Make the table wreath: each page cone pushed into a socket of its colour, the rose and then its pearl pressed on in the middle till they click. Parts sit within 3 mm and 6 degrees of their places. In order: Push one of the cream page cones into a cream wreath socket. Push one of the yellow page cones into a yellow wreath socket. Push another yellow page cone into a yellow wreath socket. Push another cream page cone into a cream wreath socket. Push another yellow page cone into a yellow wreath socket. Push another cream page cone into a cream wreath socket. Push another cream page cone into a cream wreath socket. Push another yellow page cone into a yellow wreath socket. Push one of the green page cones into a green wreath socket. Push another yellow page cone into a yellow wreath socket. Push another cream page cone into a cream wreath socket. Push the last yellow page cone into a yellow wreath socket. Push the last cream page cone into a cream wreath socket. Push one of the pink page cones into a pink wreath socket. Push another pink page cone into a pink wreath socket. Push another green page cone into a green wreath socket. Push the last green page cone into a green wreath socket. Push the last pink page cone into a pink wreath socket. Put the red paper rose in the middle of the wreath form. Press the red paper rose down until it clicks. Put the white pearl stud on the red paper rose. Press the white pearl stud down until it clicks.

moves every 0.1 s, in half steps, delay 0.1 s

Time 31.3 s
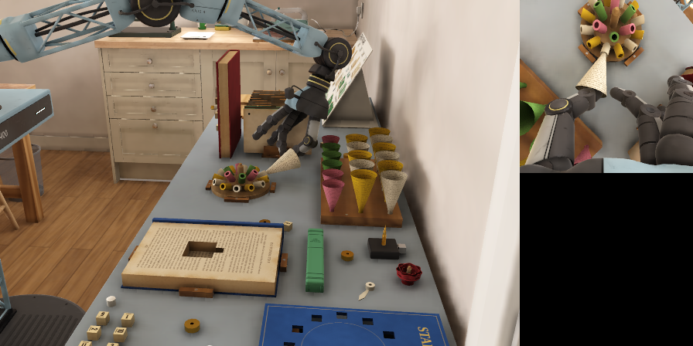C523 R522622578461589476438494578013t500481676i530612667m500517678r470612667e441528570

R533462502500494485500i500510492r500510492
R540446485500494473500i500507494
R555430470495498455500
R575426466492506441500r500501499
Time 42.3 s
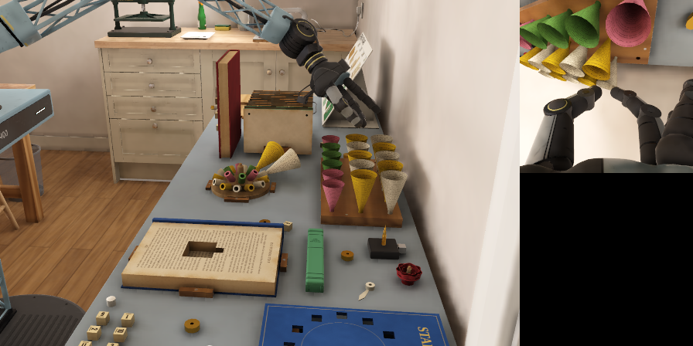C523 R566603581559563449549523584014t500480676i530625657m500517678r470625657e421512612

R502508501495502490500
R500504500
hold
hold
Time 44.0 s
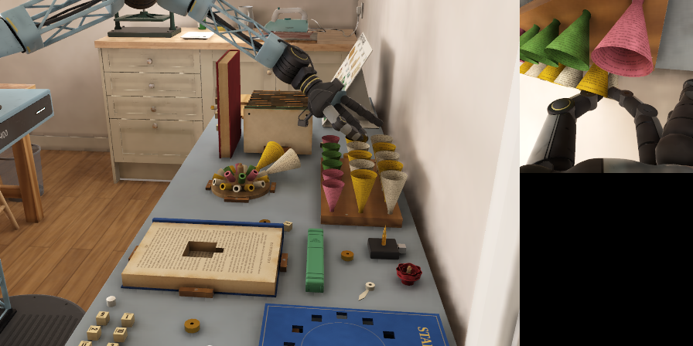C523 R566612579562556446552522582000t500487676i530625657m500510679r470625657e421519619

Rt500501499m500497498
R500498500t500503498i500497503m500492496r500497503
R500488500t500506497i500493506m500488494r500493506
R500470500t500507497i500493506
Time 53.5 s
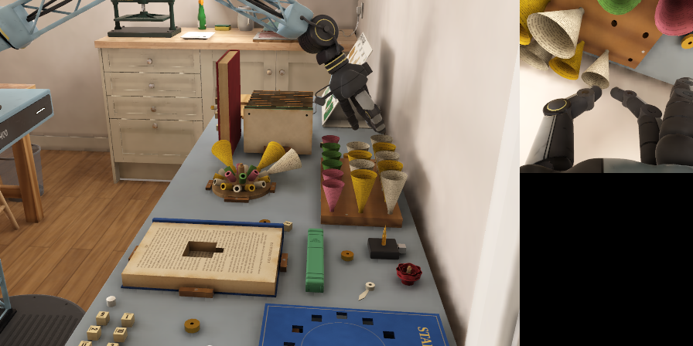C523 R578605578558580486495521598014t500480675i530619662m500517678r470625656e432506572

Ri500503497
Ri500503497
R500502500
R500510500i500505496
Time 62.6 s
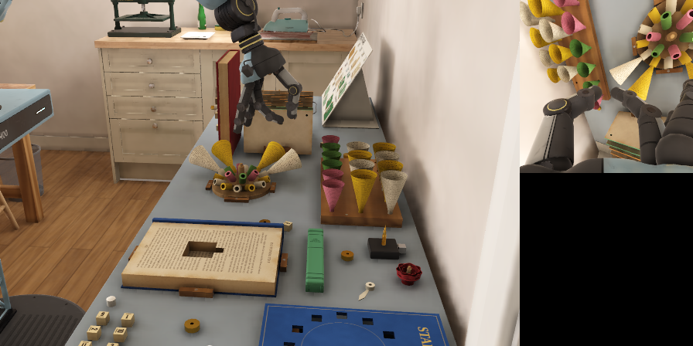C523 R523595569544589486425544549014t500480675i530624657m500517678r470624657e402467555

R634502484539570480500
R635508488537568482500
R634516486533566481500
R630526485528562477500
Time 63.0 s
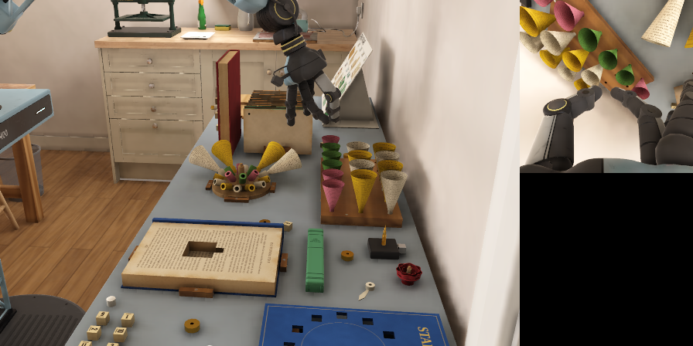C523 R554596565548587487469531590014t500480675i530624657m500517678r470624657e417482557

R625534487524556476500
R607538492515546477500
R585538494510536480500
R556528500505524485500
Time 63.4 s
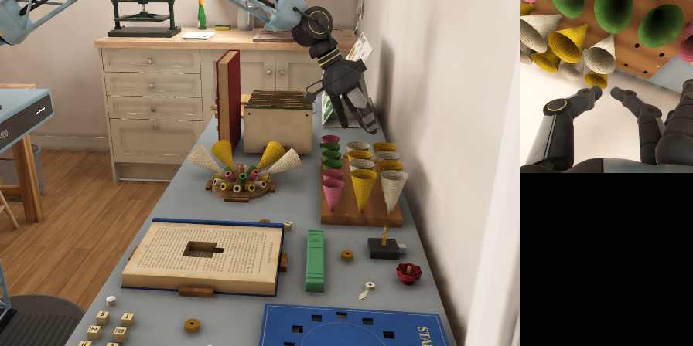C523 R573602564554582482500522598014t500480675i530624657m500517678r470624657e430501565

R534518498502514488500
R515508498
hold
R500500500499500498500
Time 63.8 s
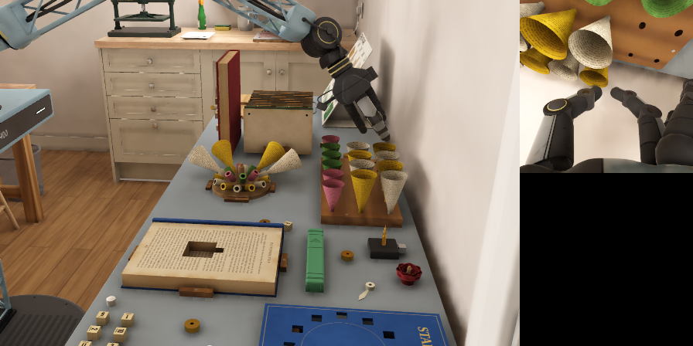C523 R578604563556580479507520598014t500480675i530624657m500517678r470624657e432506569

hold
hold
hold
R499510498
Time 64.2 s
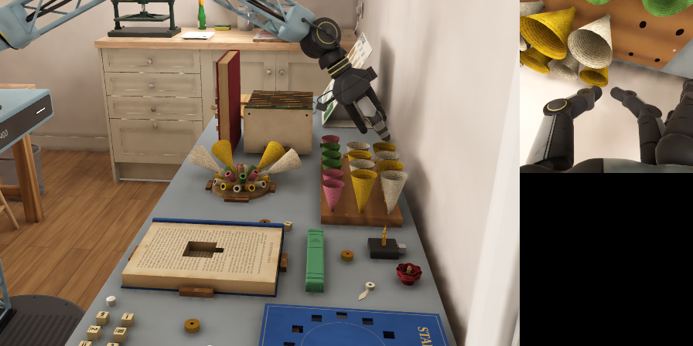C523 R578604563557579479508521598014t500480675i530624657m500517678r470624657e432505569

R499522496
R500530494
R499526496t500501500m500499500
R499520496t500504500m500496500
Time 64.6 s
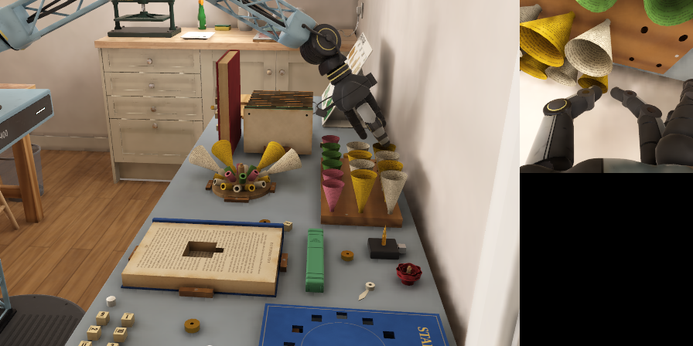C523 R578609562557579479508521598014t500480675i530624657m500517678r470624657e433508569

R499516498
R499510498m500496500
Rt500504500m500496500
R500500500m500496500
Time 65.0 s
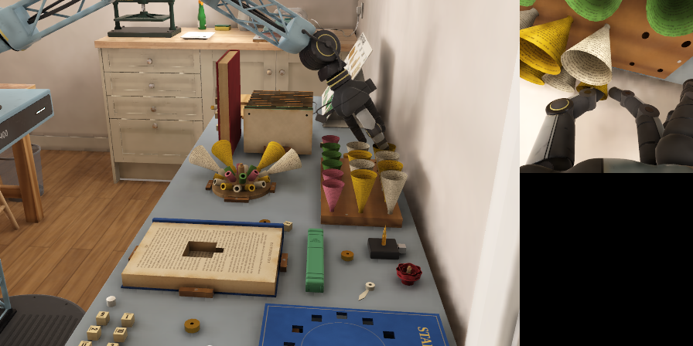C523 R577612562557579479508521598005t500484675i530624657m500513678r470624657e434508569

Rt500504500m500496500
Rt500504500m500496500
R500496500m500496500
R500488500t500501500m500497499
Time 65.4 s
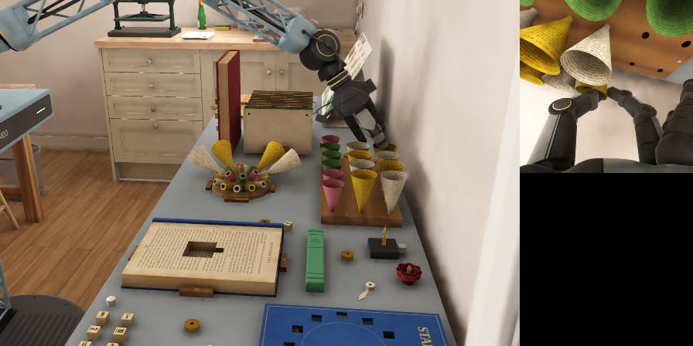C523 R577611562557579479508521598000t500487676i530624657m500510679r470624657e434508569

R500474500t500503498i500495504m500492496r500497502
R501446498502500501500t500506497i500493506m500488494r500493506
R499420496506500500500i500493506m500490495r500493506
R497394482517502499500t500507497i500492506m500489495r500492506
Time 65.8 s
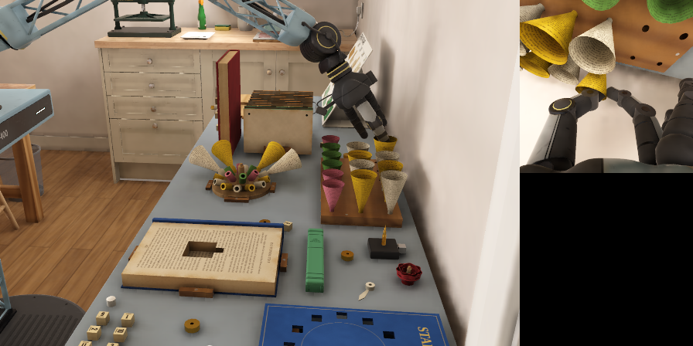C523 R578602562557580480508519598000t500488675i530619662m500508677r470619662e431504567

R488384465528506498500i500492506r500492506
R475390444537508503500i500492506r500492506e461434415
R459406435541510508500i500492505m500490496r500492505e460440419
R438442434545512518500i500492505r500492505e463454407
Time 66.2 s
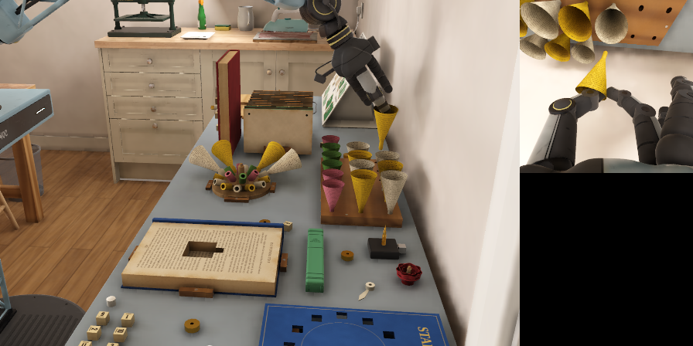C523 R573581553556583495513498599000t500488675i530610669m500508677r470610669e424491552

R418480432548512527500i500492505e466470392
R404514430548512533500i500492505r500493504
R398538430547512537500
R396558436542514540500
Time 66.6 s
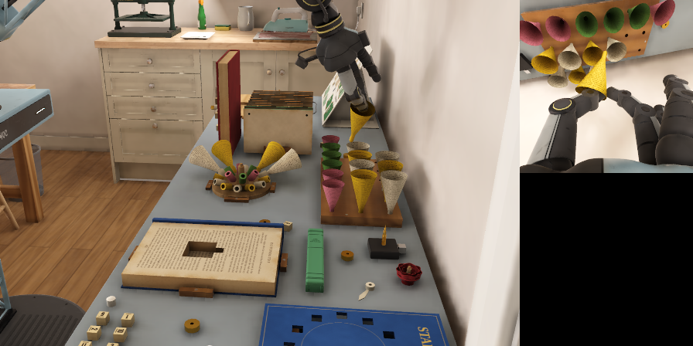C523 R555581540539590518524471592000t500488675i530601674m500508677r470602673e417486532

R397574438540512539500r500497501
R401582441537512538500
R403586442535510538500i500499500r500497501
R404588444530510538500r500496502
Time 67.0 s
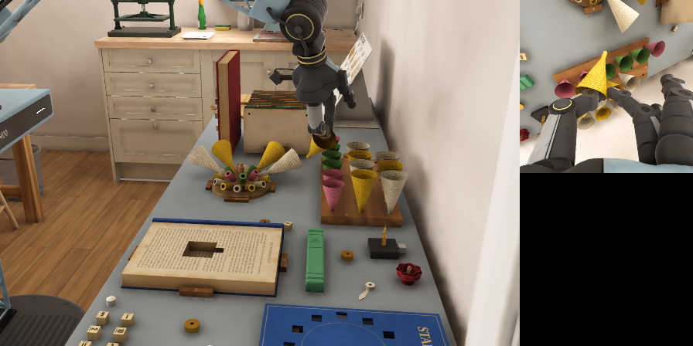C523 R535596529519590538541457581000t500488675i530599675m500508677r470598675e415491515

R405590447528508538500
R412586451525508535500i500498501
R425576459522508530500
R442560470518506524500
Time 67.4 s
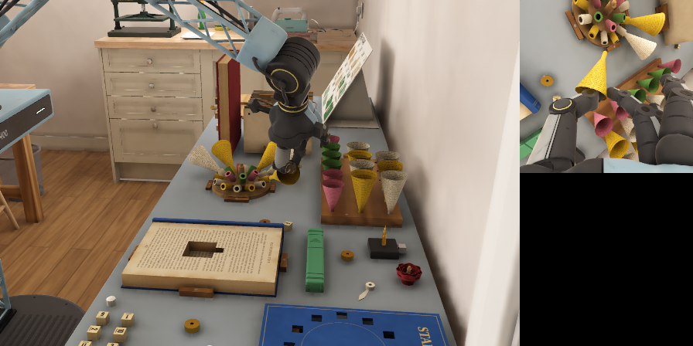C523 R516614519500584555557455569000t500488675i530597676m500508677r470595677e416500502

R460540480511502518500
R478522489505500510500
R491508495
R496502499
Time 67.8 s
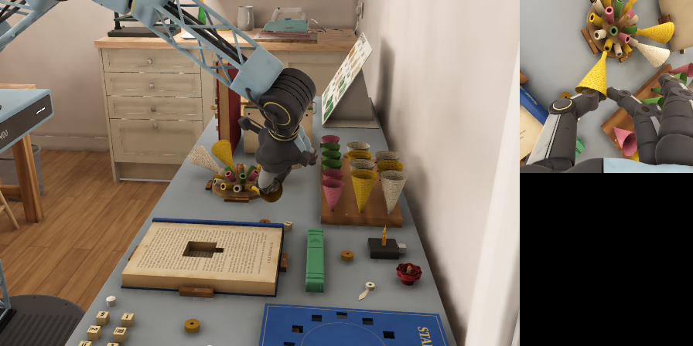C523 R512618517496582558560456567000t500488675i530596676m500508677r470595677e416505498

R498500499499500502500
hold
hold
hold
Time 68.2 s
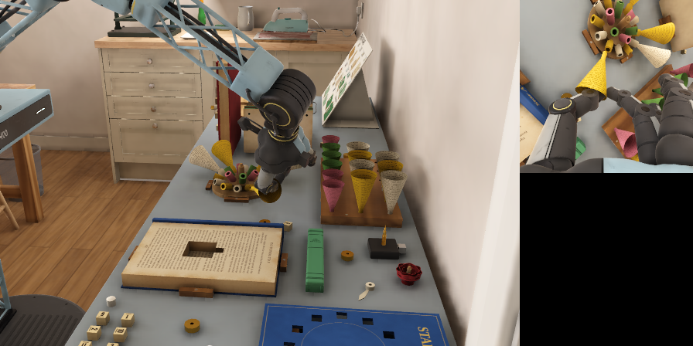C523 R511618517495582558560456567000t500488675i530596676m500508677r470595677e417505498

R501500504500502500500
R502500509499504498500
R498500512
R497502511
R495504511
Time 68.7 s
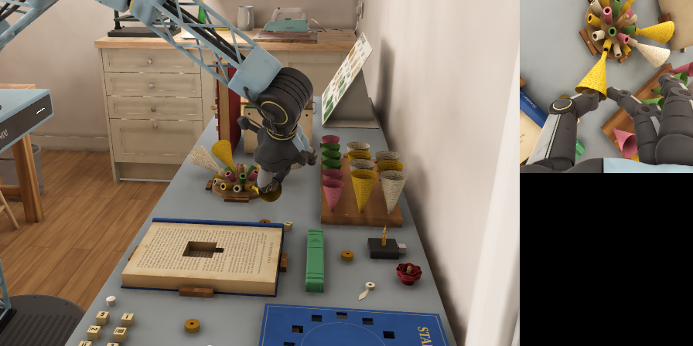C523 R511618519497582557561456566000t500488675i530596676m500508677r470595677e416503499

R497504511
R495502511
R495504511
R495504509
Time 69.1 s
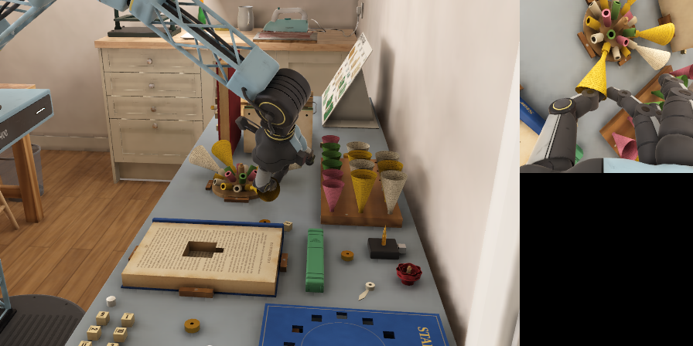C523 R510619521497582557561456566000t500488675i530596676m500508677r470595677e416503500

R497504511
R497504511
R495504511
R495502511
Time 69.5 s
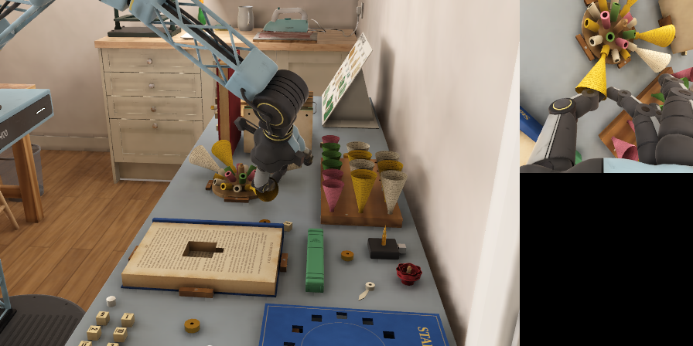C523 R509620523497582557561456566000t500488675i530596676m500508677r470595677e416502500

R495502509
R498504508
R499502504
hold
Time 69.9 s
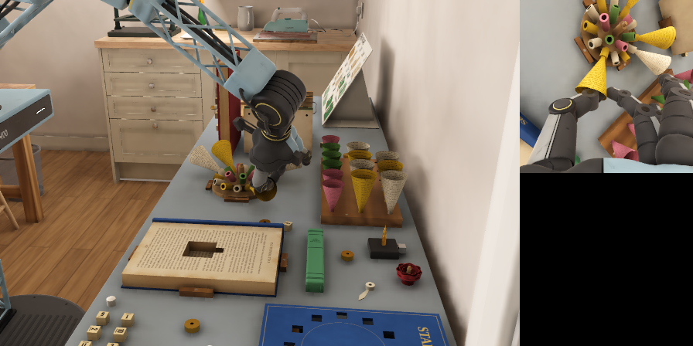C523 R509621524497582557561456566000t500488675i530596676m500508677r470595677e415501500

hold
R499500502t500504499i500499500m500494498
Rt500501500i500499500m500499500
Rt500499500i500501500m500501500
R498500501i500501500
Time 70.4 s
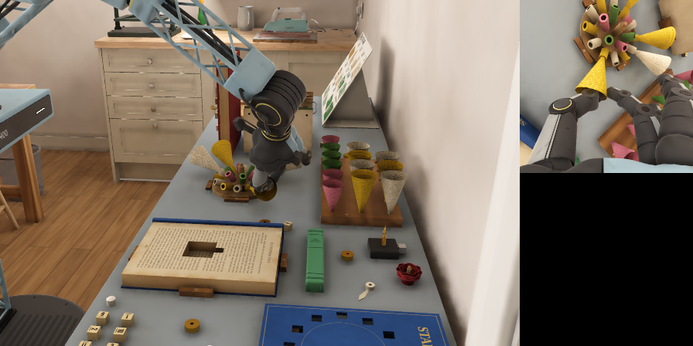C523 R509620525497582557561456566000t500487676i530596676m500510678r470595677e415501501

Rt500499499m500501499
Rt500498500
Rt500495500m500504500
R501500498t500493500i500512493m500507500r500514493
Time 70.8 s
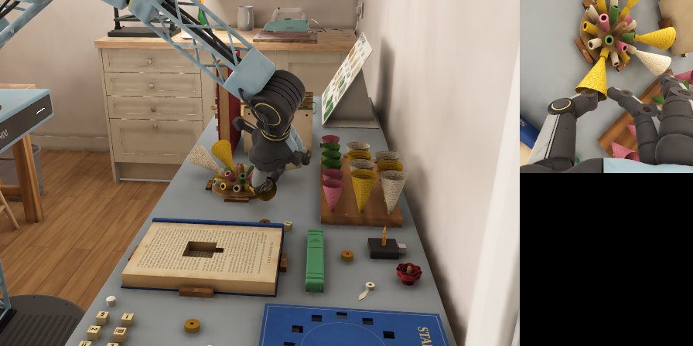C523 R509621525497582557561456566003t500485675i530597676m500511677r470595677e415501500

R507496490t500495500i500516490r500517491
R515490479500502500500i500516490r500517490
R529478461499512504500i500516489r500512491
R541466447499528510500i500513491r500510492
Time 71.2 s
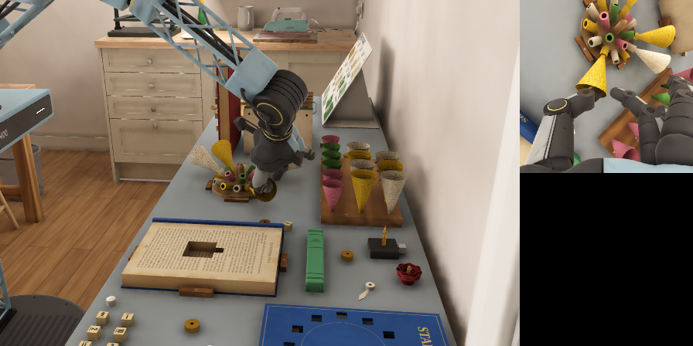C523 R511619522497582557562456566013t500480675i530612667m500517678r470612668e416503500

R547454449500556521500i500510492r500511491
R546450466502582530500
R538450484504596535500i500503497
R532456497510598536500i500504496r500502498
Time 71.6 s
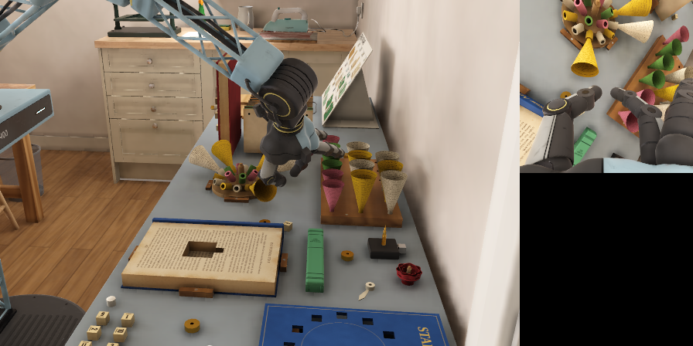C523 R521609513511582556593471524014t500480675i530621660m500518678r470623658e415499503

R529466502516594538500e491462537
R527472508520592537500r500501499
R526478512522590538500i500503497
R523482515525588541500
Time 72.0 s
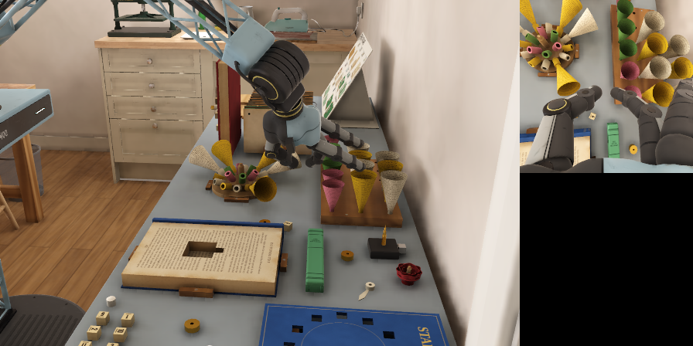C523 R527603514525580555591499460014t500480675i530621660m500518678r470624657e414492510

R523484515529586542500
R524488518534584541500
R522492517535584542500i500503497
R524492518537584543500
